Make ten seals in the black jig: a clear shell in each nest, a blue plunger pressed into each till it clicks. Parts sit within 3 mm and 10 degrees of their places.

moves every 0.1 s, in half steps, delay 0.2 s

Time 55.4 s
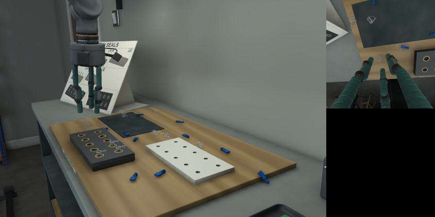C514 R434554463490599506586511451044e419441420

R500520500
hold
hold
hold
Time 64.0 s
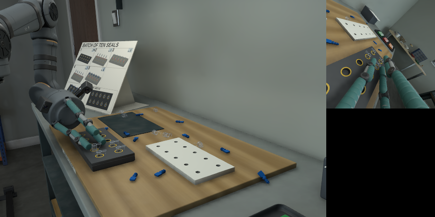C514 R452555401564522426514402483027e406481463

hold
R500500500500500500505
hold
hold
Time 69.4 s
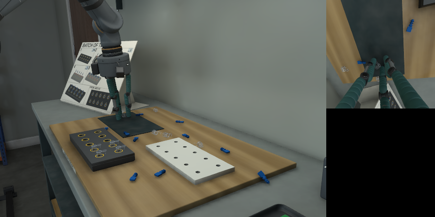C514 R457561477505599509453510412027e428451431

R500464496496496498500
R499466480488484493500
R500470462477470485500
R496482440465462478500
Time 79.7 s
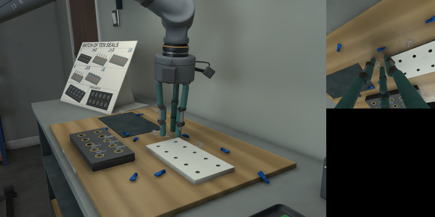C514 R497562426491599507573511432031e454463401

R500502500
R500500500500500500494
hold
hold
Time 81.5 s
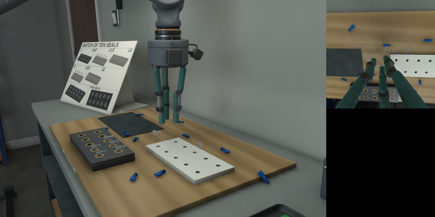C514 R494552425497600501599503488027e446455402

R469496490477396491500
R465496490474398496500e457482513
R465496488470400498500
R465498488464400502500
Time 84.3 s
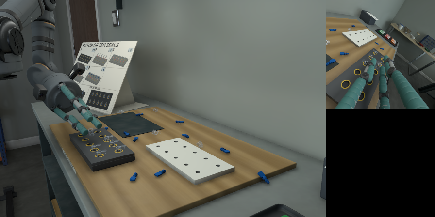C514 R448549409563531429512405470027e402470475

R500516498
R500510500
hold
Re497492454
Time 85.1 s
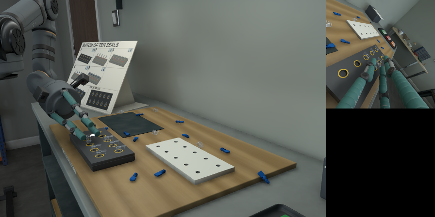C514 R447552409563530428519405478027e402473477

R502506500
R502506500
R502506498498500498500
R500504498496500498500
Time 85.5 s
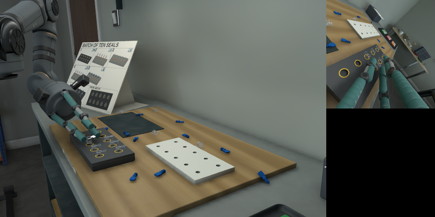C514 R448554409563530428519404478027e402475478

R498504500492500494500
R496506504485500491500
R498506504488500493500
hold
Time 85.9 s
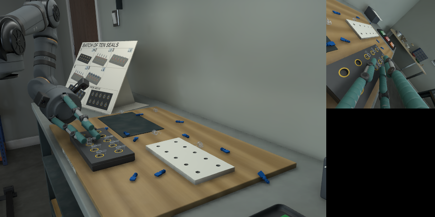C514 R447555409564522426515402484025e401482482

hold
R500500500
hold
hold
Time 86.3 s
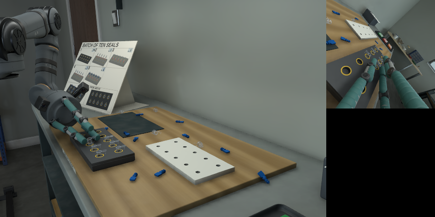C514 R447555409564519426514402486025e400485483

hold
hold
R500500500500500500507e501498484
Re501498484
hold
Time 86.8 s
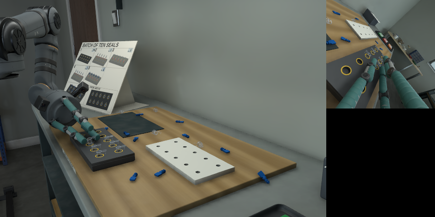C514 R447555409564519426514402486025e400484482

Re501500490
R500492500e499488490
R500480500e499476484
R500470498
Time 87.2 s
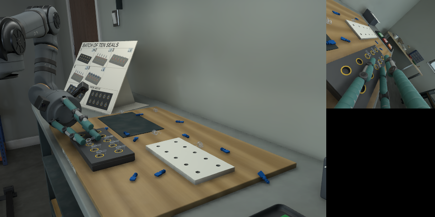C514 R447555409564519426514402486032e400483481

R500466500502502496500
R500474500515506487512
R500484500534510472500
R500492498554516459500
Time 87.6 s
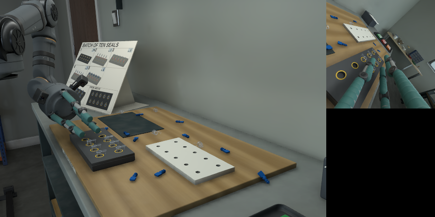C514 R447549409564520426512402483032e401475477

R500496498571524450500
R500498500581534447500
R500500498587540451500
R500500498588546457500
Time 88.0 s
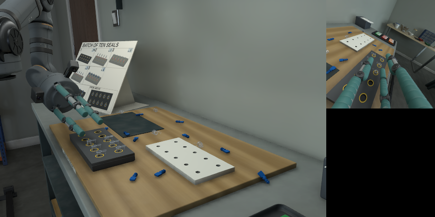C514 R447547409561534429477422443044e403461463

R500500498586554459500
R502500498582560463500e516440355
R502502498580564467500
R502500494578570471500
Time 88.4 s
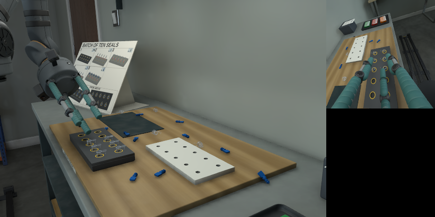C514 R447547409552560439434483427044e407444435

R502502498575576476500
R502502500567582482500
R502502498565586486500
R502502496562588492500
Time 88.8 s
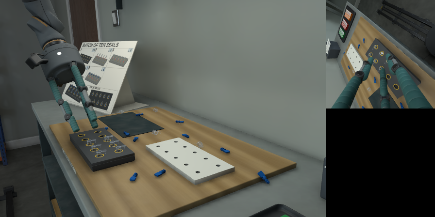C514 R447548408537582456407530479044e409436410

R502502496556594497500
R504502496550596503500
R504504498544596505500
R502504496537596508500
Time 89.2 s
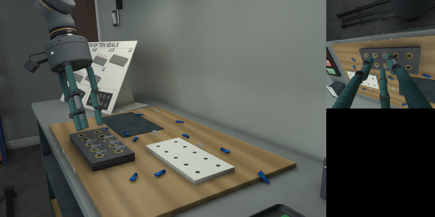C514 R447548408517596477422528556044e409433393

R500502498529596508500
R500504500518580507500e507510478
R500506498510554505500
R498508498506530504500
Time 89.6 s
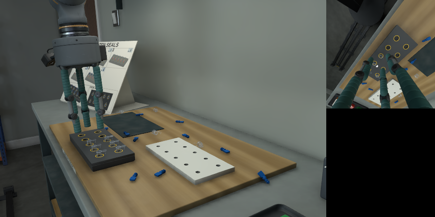C514 R448549407503600495481505598044e411434386

R500510500
R500508500
R500504500
hold
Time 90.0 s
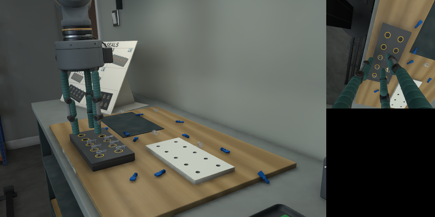C514 R448551407500600499501501600044e413435386

hold
R504500502500512500500
R510500505500530500500
R521500513502554500500
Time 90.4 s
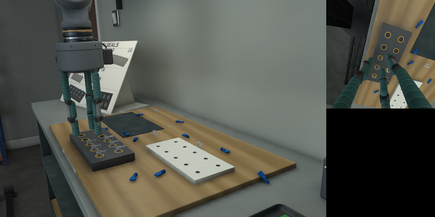C514 R448551407500600499502501600044e413435386

R531502518502576502500
R546502525504588502500
R558502533504594502500
R562502536502598504500
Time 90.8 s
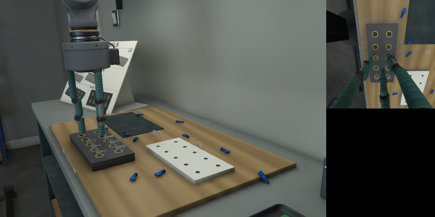C514 R453551410499600500547500588044e418437388

R564502536502598506500
R564502536502596504500
R564502536502598504500
R562502536502598506500e543530520
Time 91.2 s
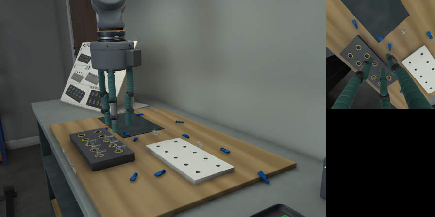C514 R467552418496600504594502534044e430442394

R562502536502596508500
R560502533500596508500
R554502531500596508500
R539504524498584506500
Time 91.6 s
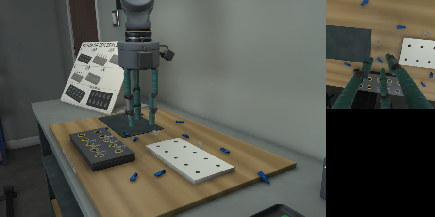C514 R480552426494600507592508461044e440448399

R527508514498566504500
R516516507498542502500
R506524504500520500500
R502524502
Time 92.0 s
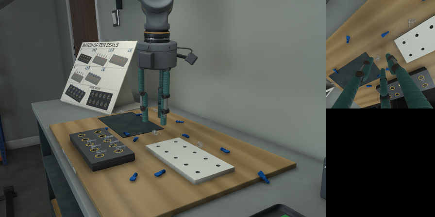C514 R488554431494599509555511417044e446452403

R500520500
R500512498500500500500
hold
hold
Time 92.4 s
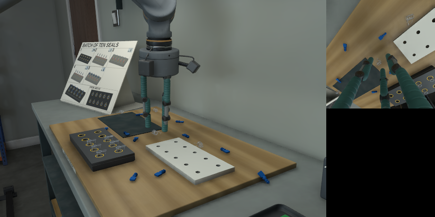C514 R489558431494599509550511414044e447454403

hold
R498502500500500500489
R498506500
R500510500498500502500
R500512500
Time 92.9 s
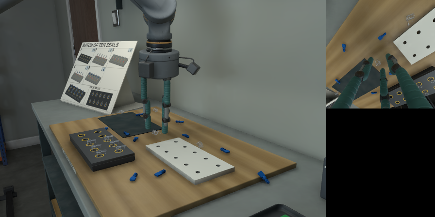C514 R489559431494599510550511414044e447454403

R500512500
R500512500
R500510500
R500508500
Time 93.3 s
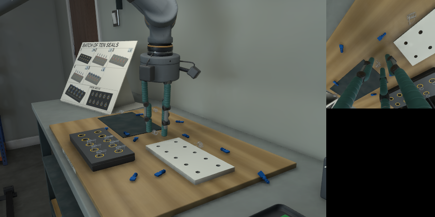C514 R489561431493599509550511414033e449456404

hold
hold
R500500500500500500492
hold
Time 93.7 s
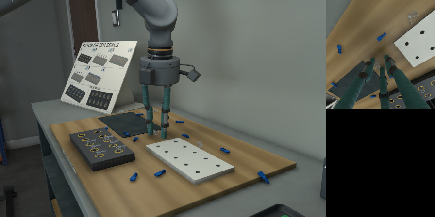C514 R489563431494599509550511414033e449456404

hold
hold
hold
hold
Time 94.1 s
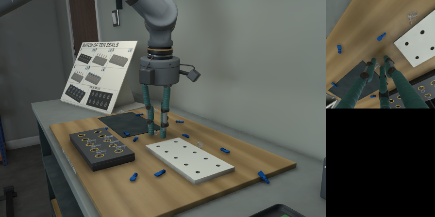C514 R489563431494599509550511414027e449456404

R500486500
R500472500
R500466500500498500500e488488493
R498466500500494500500e486488493
R494468498500478496500e484484495
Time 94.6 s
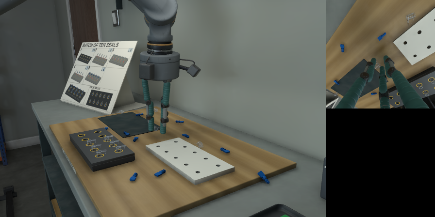C514 R489558431494599509551511414027e447454403

R488472499498456494500
R484482497495430490500
R480494497493410488500
R474498494489402487500
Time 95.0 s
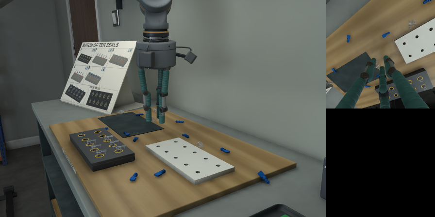C514 R486552431496600506576507435027e443450403

R469498492487400489500
R467498492483400491500
R468498494477400491500
R468498494474398494500
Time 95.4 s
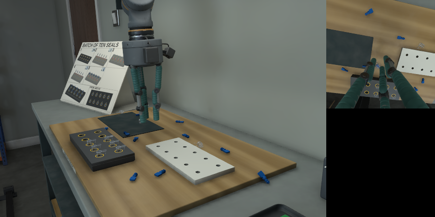C514 R480552429504600497600496505027e435445404

R466496494470400496500e461488518
R466496494466402498500
R465496492462404502500
R466498494460406506500
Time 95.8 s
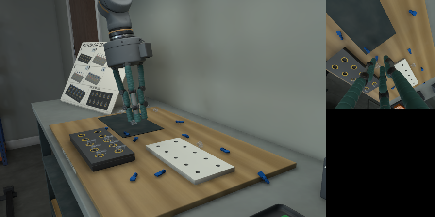C514 R473551427517597482567502575027e427442408

R466500494457408511500
R465498492453408515500
R466498494451410517500
R466498494447412521500
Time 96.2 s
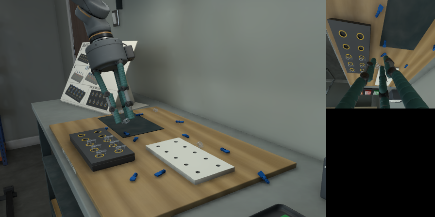C514 R465550426529591469500533594027e421440416

R466500494445414523500
R467500492444418527500
R469498492440422530500
R474498496438424532500
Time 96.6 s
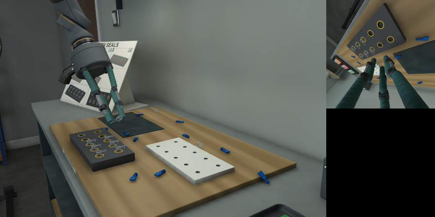C514 R458550424539581456439559553027e416441426

R476500497434426536500
R482500497432430538500
R488500497432434540500
R492500498428438544500e488534573
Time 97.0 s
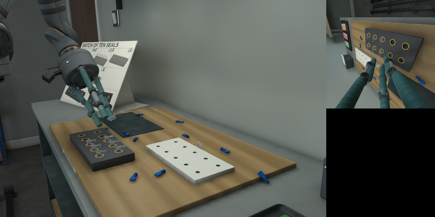C514 R453549423549567444414547481027e412445442

R494498500427440546500
R496500500427444548500
R498500502425448550500
R500500502425452552500
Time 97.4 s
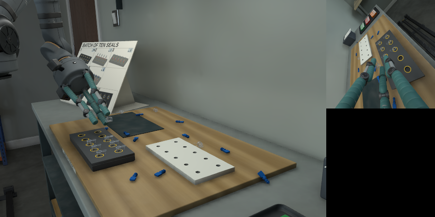C514 R452549423556552435428492431027e409453459

R498500500425456556500
R498498500427458558500
R500498500429462560500
R500500502433466558500
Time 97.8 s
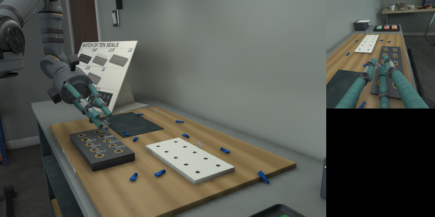C514 R452549423561537430470429436027e407462474

R500502500441472554500
R500508500458482539500
R500514500477490521500
R500516500490494509500
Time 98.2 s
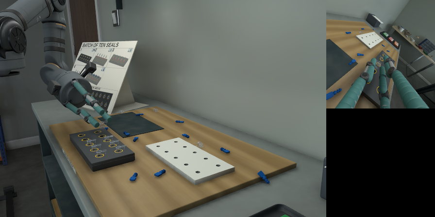C514 R452549423562530428513405471027e407468482

R500514500
R500510500
R500504500
hold
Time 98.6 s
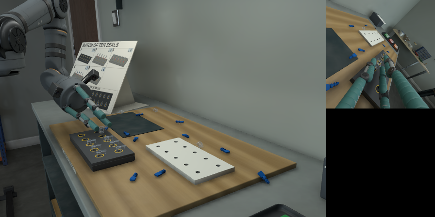C514 R452552423563529428517404476027e407472484

hold
R500502500
R500506500
R500508500
R500506500
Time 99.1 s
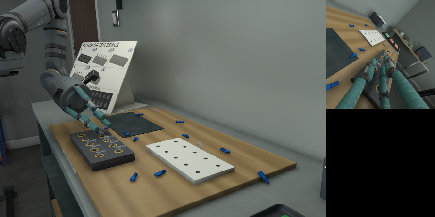C514 R452553423563529428517404476027e407473484

R502504500498500500500
R502504498
R500506498494500496500
R498506502488500493500
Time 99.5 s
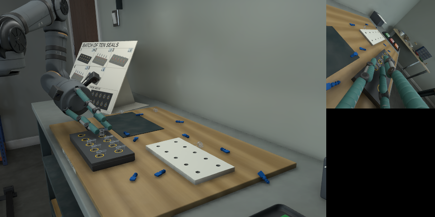C514 R452554423563529428517404477027e407474485

R496504504485500491500
hold
R498502500
hold
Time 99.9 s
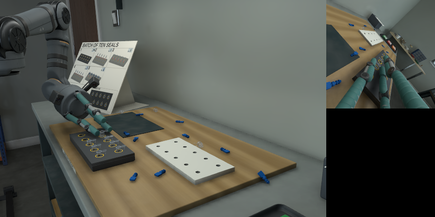C514 R452555423564519426512402485027e406483489

hold
R500500500500500500505
hold
hold
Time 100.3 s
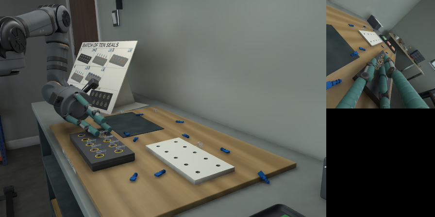C514 R452555423565519426512402485027e406483489

hold
R500496500
R500482500
R500470500
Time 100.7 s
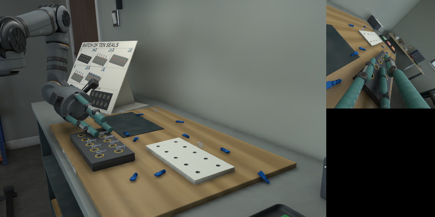C514 R452555423565519426512402485032e406482489

R500468500504502498500
R500472500512504491512
R500482500529508478500
R500490500548514465500e500450458
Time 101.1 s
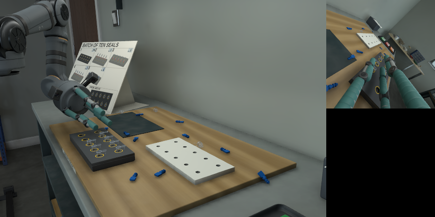C514 R452549423564520426510402482032e406474486

R502496498570524456500e504432434
R502500498583532453500
R502500498590540459500
R504500506592546465500e522410366
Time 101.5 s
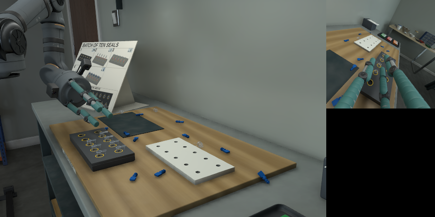C514 R452547423562535429480420443039e407460473

R513500521588554469500
R523500545587562475500
R537502576583566479500
R546502599577572483500
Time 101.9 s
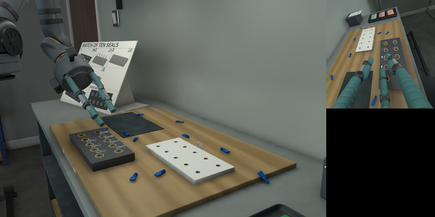C514 R453547426550565443439480423044e413442446

R550502609572576490500
R553502615568580494500
R553504617564582500500
R553504619560586506500
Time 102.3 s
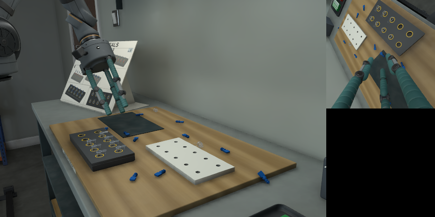C514 R463548448532588464407522470044e422441438

R553506617555588511500
R551506615549590515500
R549506615541592520500
R544508608533588520500
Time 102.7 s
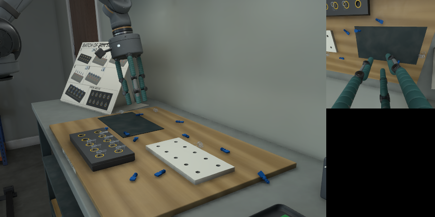C514 R474549474511599490411514544044e435448442

R533518584523576517500
R521526557515558513500
R510534529508532508500
R503540512504512504500
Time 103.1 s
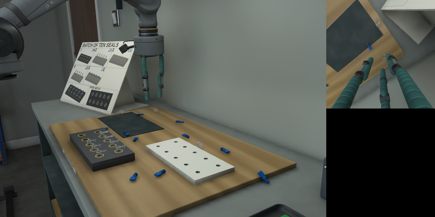C514 R483551494497600508454491588044e445460449

R498536504
R498526502
R496514500
hold
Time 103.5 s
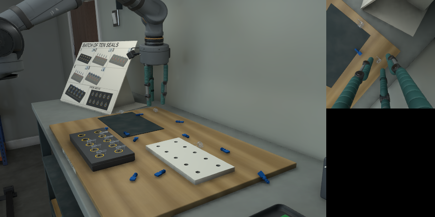C514 R484558497495599511464488592044e447463451

hold
R500500500500500500476
R502504498500498500500
R504508496498496500500
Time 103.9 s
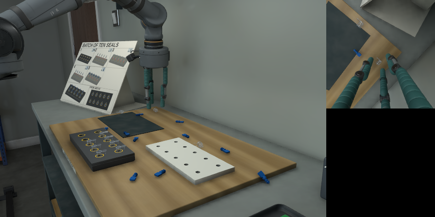C514 R484559496495599511463488592044e447463451

R504510496498494500500
R502510498
R502510498500498500500
R500512498
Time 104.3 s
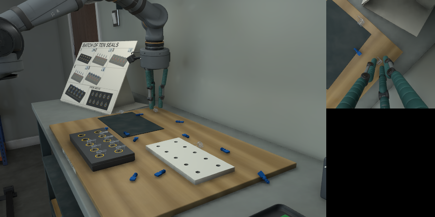C514 R484560496495599510460488591020e448465451

R500512500
R500510502
R500506500
hold
